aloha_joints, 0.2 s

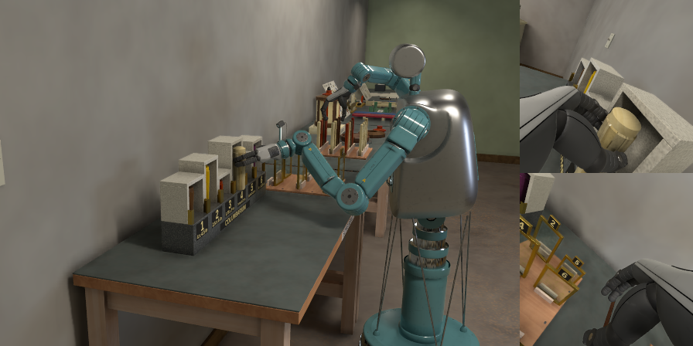R joints 144 68 -106 134 84 -81 66, 438 -260 263, 0 0 -100, 100 -1 0, 56, tips 14 11 124, 21 82 126, 4 82 126. L joints 39 24 -18 112 -28 -86 127, 637 354 192, 94 1 -34, 2 -100 0, 41, tips 14 -17 125, 21 -73 126, 4 -73 125. Torso joints 236. Base. Camera -24 2070 612, 31 -92 -25, -94 -33 1
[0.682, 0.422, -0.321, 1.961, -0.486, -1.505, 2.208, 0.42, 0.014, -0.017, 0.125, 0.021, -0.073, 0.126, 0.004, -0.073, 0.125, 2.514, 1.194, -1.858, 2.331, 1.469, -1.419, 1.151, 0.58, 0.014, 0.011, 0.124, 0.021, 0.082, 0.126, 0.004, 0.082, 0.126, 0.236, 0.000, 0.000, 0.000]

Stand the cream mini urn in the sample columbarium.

[0.682, 0.422, -0.321, 1.961, -0.485, -1.505, 2.208, 0.46, 0.014, -0.016, 0.125, 0.021, -0.075, 0.126, 0.004, -0.076, 0.125, 2.514, 1.194, -1.858, 2.331, 1.469, -1.418, 1.151, 0.58, 0.015, 0.011, 0.124, 0.021, 0.082, 0.126, 0.004, 0.083, 0.126, 0.236, 0.000, 0.000, 0.000]
